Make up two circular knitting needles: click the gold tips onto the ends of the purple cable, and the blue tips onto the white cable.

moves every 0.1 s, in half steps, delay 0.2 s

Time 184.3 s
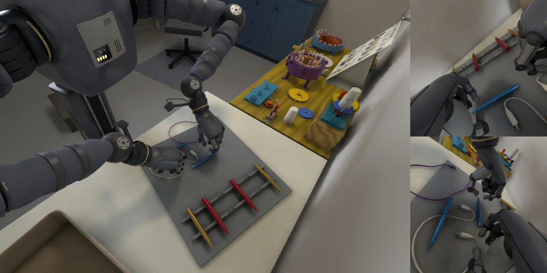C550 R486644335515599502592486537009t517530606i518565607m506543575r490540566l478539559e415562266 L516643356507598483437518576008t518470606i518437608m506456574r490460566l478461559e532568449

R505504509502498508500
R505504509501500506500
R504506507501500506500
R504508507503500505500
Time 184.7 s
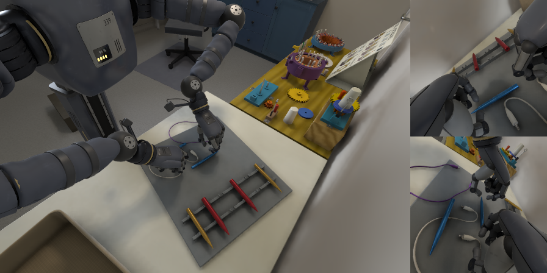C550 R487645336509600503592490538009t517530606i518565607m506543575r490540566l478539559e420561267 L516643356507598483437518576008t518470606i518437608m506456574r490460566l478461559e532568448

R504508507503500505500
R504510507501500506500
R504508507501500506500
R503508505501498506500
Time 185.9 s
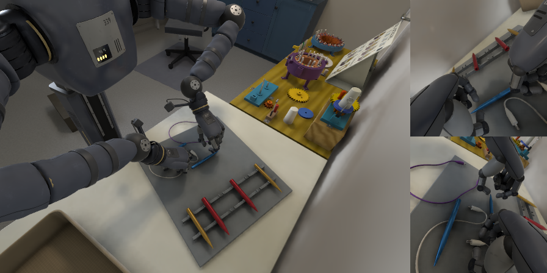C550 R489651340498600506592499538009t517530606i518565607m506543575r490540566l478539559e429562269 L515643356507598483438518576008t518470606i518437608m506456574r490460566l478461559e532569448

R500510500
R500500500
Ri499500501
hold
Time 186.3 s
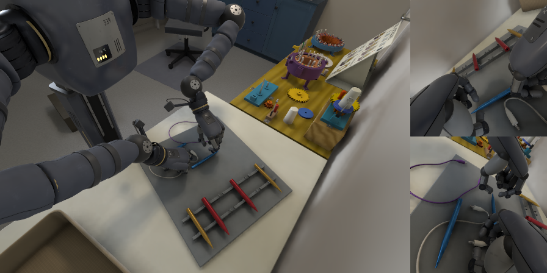C550 R489652341498600507592500538009t517530606i518565607m506543575r490540566l478539559e429563270 L515643356507598483438518576008t518470606i518437608m506456574r490460566l478461559e532568448

R499500498
R499500498
hold
L501500497501500502500
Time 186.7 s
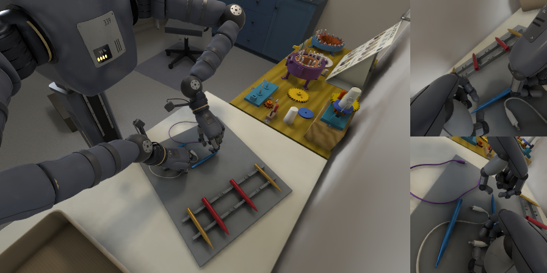C550 R489652341497600507592500538009t517529606i518565608m506543575r490540566l478539559e429563270 L516643356507598483437518576008t518470606i518437608m506456574r490460566l478461559e532568448

L500504488506500506500
L500508479510500510500
L500516472515502514500
L500522472515502514500
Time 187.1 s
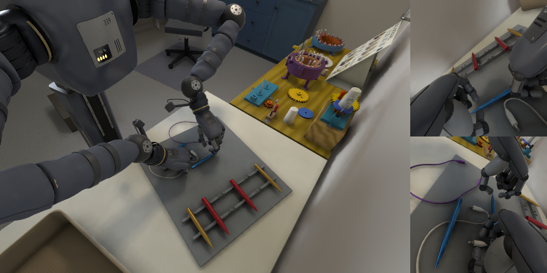C550 R489652341497600507592500538009t517529606i518565608m506543575r490540566l478539559e429563270 L516644355505599485437515576008t518470606i518437608m506456574r490460566l478461559e532568447

L500526479510500510500
L500526488506500506500
Ri500499500 L500522496
L500514500e499504494
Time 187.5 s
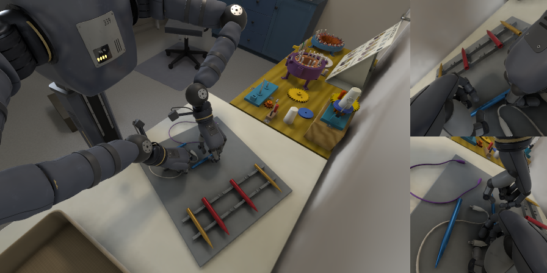C550 R489652341497600507592500538009t517529606i518565608m506543575r490540566l478539559e429563270 L515648350496600494437502578008t518470606i518437608m506456574r490460566l478461559e532566439

L500506500500500500500
hold
hold
Rt500505500i500495500 Lt500495500i501505500
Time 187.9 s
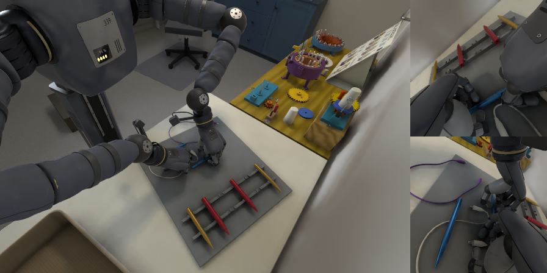C550 R489652341497600507592500538009t517529606i518564608m506543575r490540566l478539559e429563270 L515652349495600495437500578008t518470606i518437608m506456574r490460566l478461559e532568437

hold
Ri501495500 Li501505500
Rt500502500i501495500 Li500505500
Ri501495500 Lt500499500i500505500
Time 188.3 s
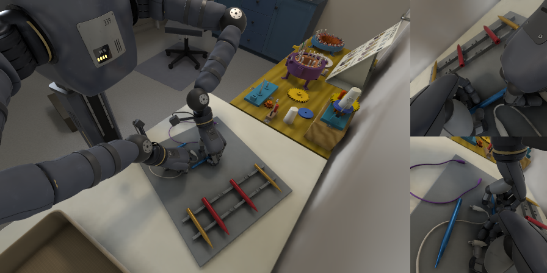C550 R489652341497600507592500538003t517533606i518560608m506543574r490540566l478539559e429563270 L515651349495600495437500578002t518466606i519441608m506456574r490460566l478461559e532568437

Rt500502500i500495500 Lt500501500i500501500
Rt500499499i500499499 Lt501492495i502509494m500500498r500500499l501500499
Rt501509494i501491494m500500498r500500498l501501499 Lt502483489i504516488m500500497r500500497l501500497
Rt503518488i504484488m500500497r500500497l501501497 Lt503478485i505520484m500500497
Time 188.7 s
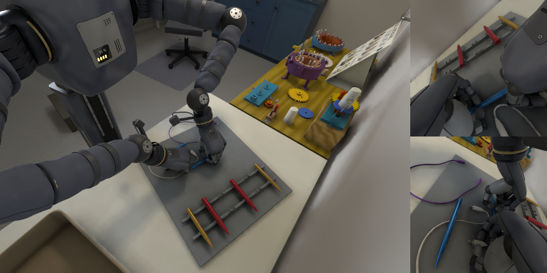C550 R489652341497600507592500538000t517535607i519556608m506543574r490540566l478539559e429563270 L515651349495600495437500578000t518465606i519444608m506456574r490460566l478461559e532568437

Rt503522486i504480486m500500497 Lm500500497r500500497
Rm500500497r500500497 Lt503478486i505522484m500500497r500500497l501500498
Rt502521487i505479485m500500497r500500497l500500498 Lm500500497l501499498
Rt502521487m500500497l500500498 Lm500500497r500500497l500500498
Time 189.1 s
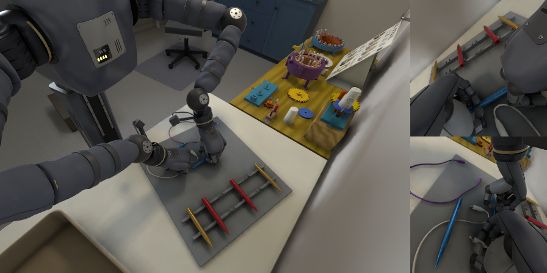C550 R489652341497600507592500538000t519537604i519555607m506543572r490540563l479540556e429563270 L515651349495600495437500578000t518463605i519445607m506456571r490460563l479461556e532568437

Rm500500497r500500497l500501498 Lt503478485i505521483m500500497r500500497l500500498
Rm500500497l501501498
Ri505479483m500500497r500501497l500501498 Lm500500497r500499498l500499498
hold
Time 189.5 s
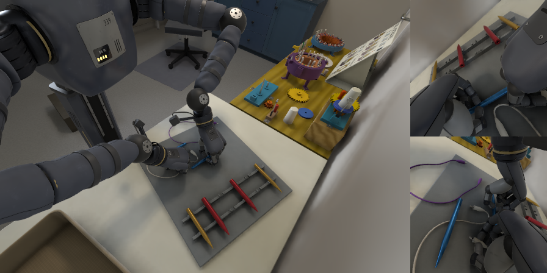C550 R489652341497600507592500538000t518538605i519555608m506543568r490540560l479540554e429563270 L515651349495600495437500578000t518463605i519446608m507456567r490460559l479461554e532568437

R500498500m500500497r500501498l500501498 L500496500
R499494498 L501490502m500499498r500499499l500499499
R499484494499504498500 L501482502
R500470484499510494500m500501499r500501499 L501474502499500498500
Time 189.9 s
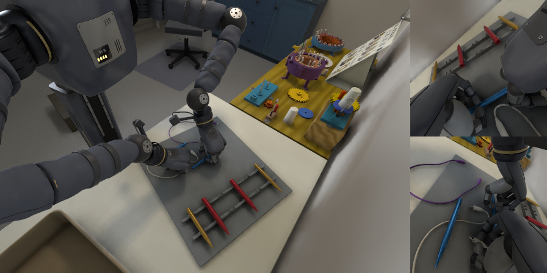C550 R489652341497600507592500538000t518538605i519555608m506543564r490541558l478541552e429563270 L515651349495600495437500578000t518463605i519446608m507456564r490459558l479460552e532567437

R499462478499516487500 L502470503496498493500r499499499l500499499
R498464473497522479500 L506466506493496488500
R499472470497526474500m500501500r499501499 L507466505489496485500
R503478473496526472500 L510470506487496485500r500498499e501500518
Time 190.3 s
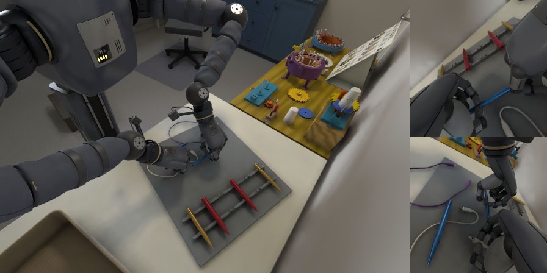C550 R489645337505600506595494530000t518538605i519555608m506544563r490542557l478542551e423563268 L516645350498600493436504577000t518463605i519446608m507455563r490458557l478458551e532565439

R505482476494526473500 L512478509487494485500e502502520
R509486479493526476500 L515482510488494484500e501508518
R510488481497528479500 L519486512489492485500e499510514
R514488480502532483500 L522492515492488486500
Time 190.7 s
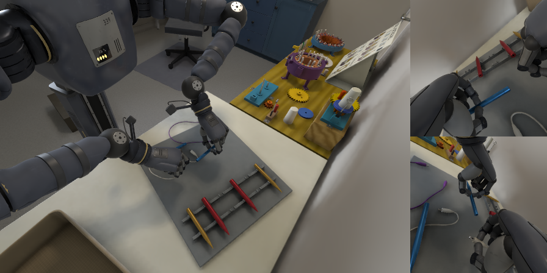C550 R490640331525597499596475511000t518538605i519555608m506545563r490543556l478542551e412570266 L519639351510598484435519574000t518463605i519446608m507455563r490457556l478458551e533565443

R515492482507534492500 L522504515499488487500
R518498487513534499500 L522514510504488486500
R521502493516532504500e532512507 L518522508506488487500
R523504496520530507500e534508508 L511526503505490488500
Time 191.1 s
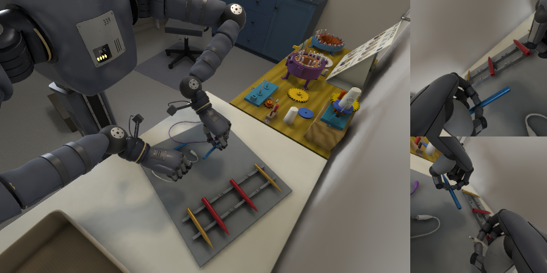C550 R494638327533594495593466488000t518538605i519555608m506545563r490543556l478542551e411576267 L524638354522596482432528567000t518463605i519446608m507455563r490457556l478458551e532567445

R522506499521528509500t501520487i505478482e532506507 L504528500503492489500
R523508503524526509500e530506508 L500524496501496490500
R522512506525524511500 L496518493
R524514509526522513500 L497510495
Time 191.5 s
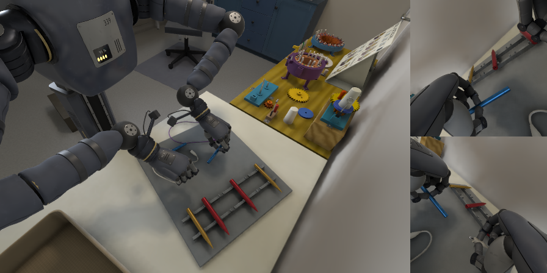C550 R498639326528596503589475463000t518538605i519555608m506545563r490543556l478542551e418578269 L526644354531594487430532564000t518463605i519446608m507455563r490457556l478458551e531572441

R526518513528522512500 L499504498500498500500
R528524516528524512500
R527530519522522510500
R525534520518520508500
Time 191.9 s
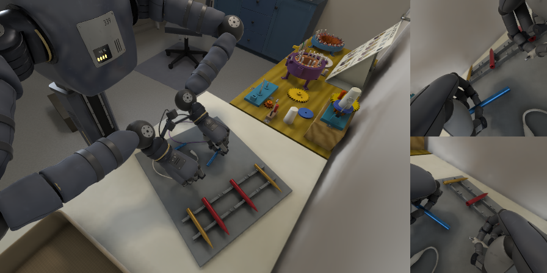C550 R504643329521596518583493444000t518538605i519555608m506545563r490543556l478542551e424580271 L526646353533594487430533563000t518463605i519446608m507455563r490457556l478458551e531574438

R521534516512516505500
R512528509505510501500
R505522504e508508507 L496500498
R501518502 L492504493
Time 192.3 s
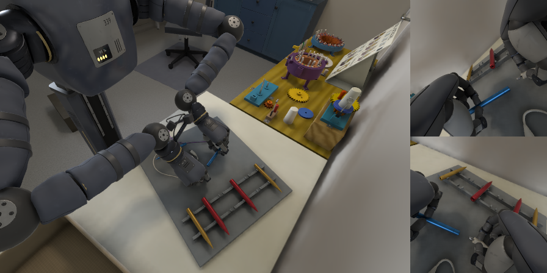C550 R509650333519594527574504433000t518538605i519555608m506545563r490543556l478542551e430586275 L526646353533594487430533563000t518463605i519446608m507455563r490457556l478458551e531574438

R500514500500500500500 L490506490
R498518501 L495504491
R498520501t503520488 L500502496
R498520501
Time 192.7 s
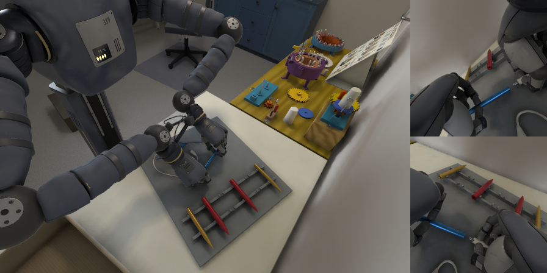C550 R509652333520594527574504432000t517537605i519554607m506545563r490543556l478542551e431587276 L524646352533594487430533563000t518463605i519446608m507455563r490457556l478458551e530575437

Rt503522486i504480485 L502502499
hold
hold
hold
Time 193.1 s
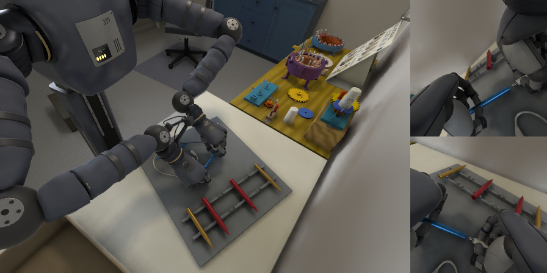C550 R509652333521594527574503432000t518537604i519554606m506545563r490543556l478542551e431588277 L524647352533594487430533563000t518463605i519446608m507455563r490457556l478458551e530576436

hold
L505502497
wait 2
L503502501
Lt502478486i505521482
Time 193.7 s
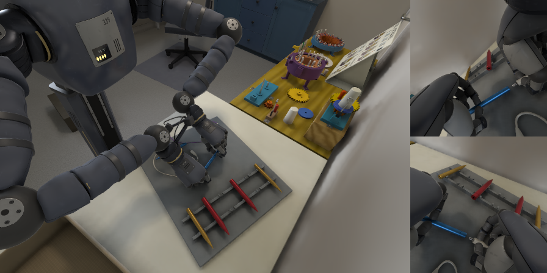C550 R509652333521594527574503432000t518537604i519554606m506545563r490543556l478542551e431588277 L524647351533594487430533563000t518463605i519446608m507455563r490457556l478458551e530576436

hold
L499500498
L495498496
L495498496
L498500497
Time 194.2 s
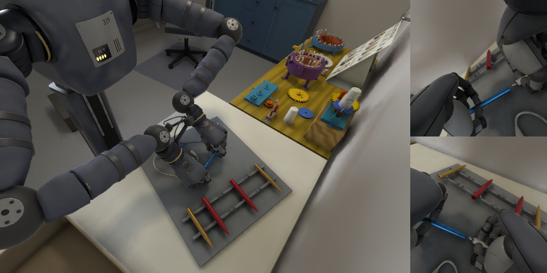C550 R509652333521594527574503432000t518537604i519554606m506545563r490543556l478542551e431588277 L524646352533594487430533563000t518463606i519446608m507455563r490457556l478458551e530576436

L501502497
hold
hold
L505502497
L507502496e500492493
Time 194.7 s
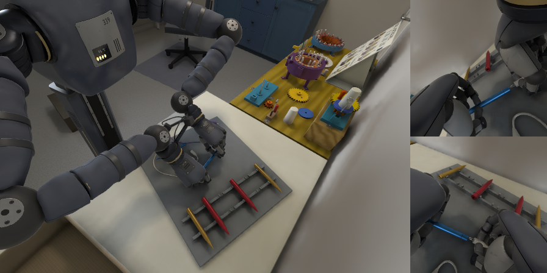C550 R509652333521594527574503432000t518537604i519554606m506545563r490543556l478542551e431588277 L523646351533594487430533563000t518463606i519446608m507455563r490457556l478458551e530576435

L503502494e500494493
L500502493
L499504494500500500500
L499504494
